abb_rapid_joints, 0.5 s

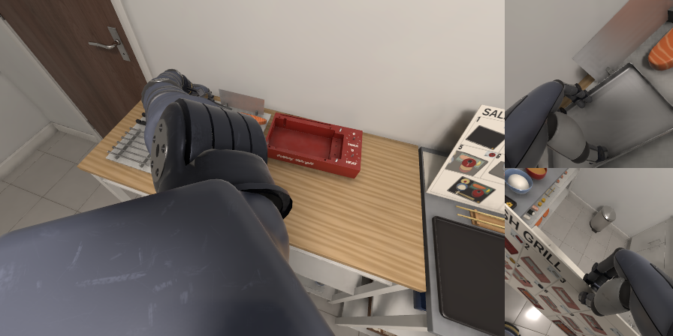R joints -4 124 7 125 93 -68 85, 416 -375 384, -16 14 -98, 73 -65 -21, 0, tips 15 39 124, 22 53 125, 4 50 126, -12 47 121, -27 50 109. L joints -31 61 24 20 128 -40 -65, 103 858 27, 0 0 -100, -73 -69 0, 74, tips 15 -4 125, 24 -93 126, 6 -92 126, -10 -40 66, -21 -39 60. Torso joints 845. Base. Head 73 56. Camera 71 67 695, 17 53 -83, 95 -30 0
T_ROB_R: MoveAbsJ [-4.2,124.2,6.8,125.3,93.5,-68.2,84.8], vmax, fine, tool0;
T_ROB_R: g_MoveTo 0.0;
T_ROB_R: Set_thumb [15.2,38.7,124.3];
T_ROB_R: Set_index [21.5,53.4,125.0];
T_ROB_R: Set_middle [4.4,50.3,126.4];
T_ROB_R: Set_ring [-12.3,47.5,121.5];
T_ROB_R: Set_little [-27.5,49.6,108.7];
T_ROB_L: MoveAbsJ [-31.5,61.4,24.4,20.1,128.4,-40.2,-64.6], vmax, fine, tool0;
T_ROB_L: g_MoveTo 73.9;
T_ROB_L: Set_thumb [15.3,-3.6,124.8];
T_ROB_L: Set_index [23.7,-93.2,125.8];
T_ROB_L: Set_middle [6.2,-91.7,125.5];
T_ROB_L: Set_ring [-10.0,-40.4,66.2];
T_ROB_L: Set_little [-21.4,-39.2,59.6];
Set_torso [845.4];
Set_base [0.0,0.0,0.0];
Set_head [72.5,56.0];

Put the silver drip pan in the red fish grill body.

T_ROB_R: MoveAbsJ [-4.3,124.5,7.2,125.3,93.7,-68.3,84.9], vmax, fine, tool0;
T_ROB_R: Set_thumb [14.8,52.9,119.2];
T_ROB_R: Set_index [20.2,45.9,122.1];
T_ROB_R: Set_middle [4.6,45.7,124.3];
T_ROB_R: Set_ring [-11.8,46.6,121.1];
T_ROB_R: Set_little [-27.5,49.5,108.6];
T_ROB_L: MoveAbsJ [-27.7,61.7,23.0,16.4,127.6,-41.8,-66.4], vmax, fine, tool0;
T_ROB_L: g_MoveTo 96.0;
T_ROB_L: Set_thumb [15.2,18.7,119.0];
T_ROB_L: Set_index [23.5,-106.2,123.7];
T_ROB_L: Set_middle [6.6,-114.4,123.2];
T_ROB_L: Set_ring [-10.1,-40.4,66.3];
T_ROB_L: Set_little [-21.1,-39.2,59.7];
